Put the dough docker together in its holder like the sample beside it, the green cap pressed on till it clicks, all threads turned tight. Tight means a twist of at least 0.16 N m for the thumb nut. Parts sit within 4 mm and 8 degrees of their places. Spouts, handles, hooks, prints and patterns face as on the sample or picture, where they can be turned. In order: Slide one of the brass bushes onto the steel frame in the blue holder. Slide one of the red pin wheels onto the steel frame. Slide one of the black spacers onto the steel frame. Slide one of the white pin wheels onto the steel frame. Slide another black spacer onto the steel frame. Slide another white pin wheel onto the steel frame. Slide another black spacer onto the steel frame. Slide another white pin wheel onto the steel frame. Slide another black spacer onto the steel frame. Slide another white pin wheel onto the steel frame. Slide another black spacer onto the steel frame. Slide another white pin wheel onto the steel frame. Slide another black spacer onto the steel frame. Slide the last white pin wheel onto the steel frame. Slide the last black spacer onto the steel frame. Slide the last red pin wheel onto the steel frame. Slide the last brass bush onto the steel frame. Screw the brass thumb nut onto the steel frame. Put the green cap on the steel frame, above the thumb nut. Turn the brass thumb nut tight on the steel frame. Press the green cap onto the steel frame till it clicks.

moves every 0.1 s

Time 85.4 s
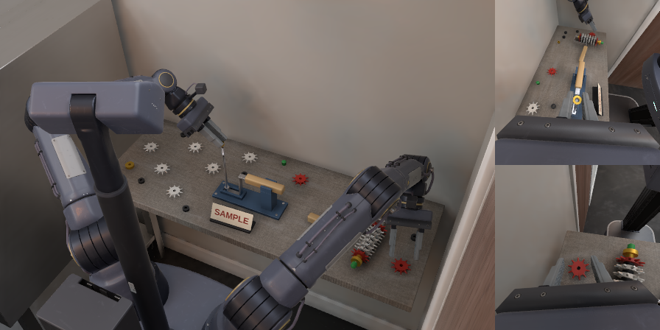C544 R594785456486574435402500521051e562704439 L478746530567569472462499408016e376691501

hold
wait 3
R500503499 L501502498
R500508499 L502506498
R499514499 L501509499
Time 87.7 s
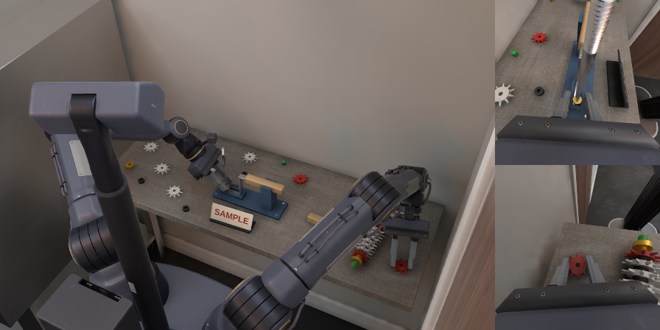C544 R594795456486574434402500521033e563710441 L479788530562574474461500408027e380709512

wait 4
R500500499
hold
hold
R498492500 L496494501
R495483501e499491496 L491488505
R486470506501499500500 L481480514
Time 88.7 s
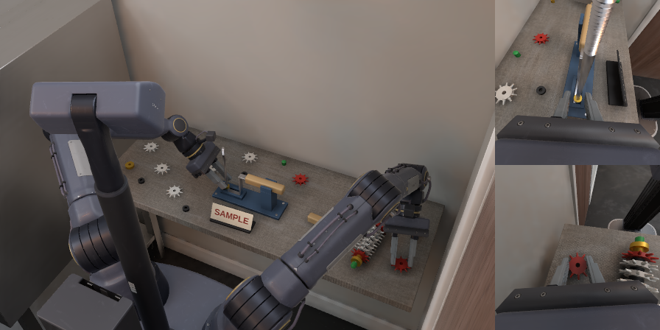C544 R594794456486574434402500521033e563708440 L478787531562574474461500408027e379708512

R477462511502497499500 L473476524500500500509e487498493
R468458517505491499500 L467476536
R463460519507484499500 L466480544500498500500
R460462521509479500500 L467484549500489500500
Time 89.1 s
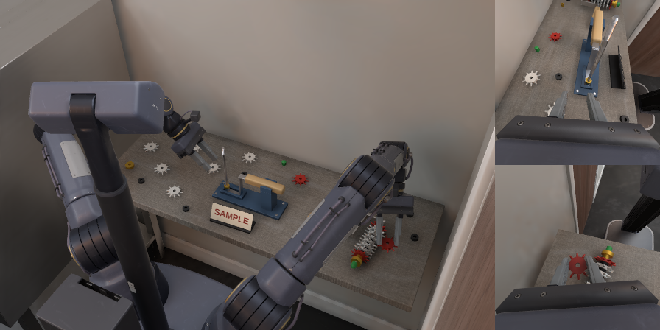C544 R584779462493577437401501512033e555693437 L467778543562574474461500408036e375707509

R457464522510476500500 L467488551500480500500
R456468523511475501500 L469493552500473500500e491499494
R454469525510472502500 L470496555500468500500e493499495
R454471526508471503500 L471498555500466500500e497497497
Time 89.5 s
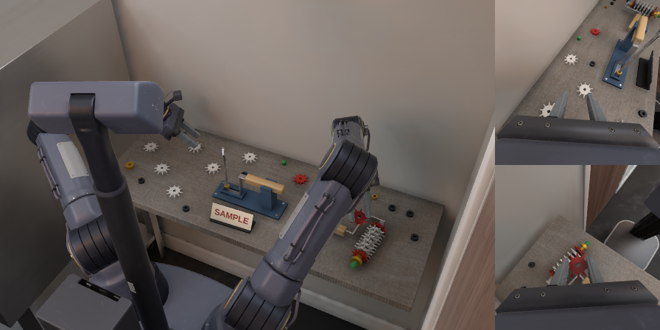C544 R567764473514586451403502476033e544678432 L454774565567574494491500400036e372706507

R453472527506469503500 L471500555501465500500e502496500
R451474528503468503500 L472505555501467500500e507499504
R450475529500467501500 L474509553501470500500e511505509
R450478529498467499500 L480514545500478501500e513513513
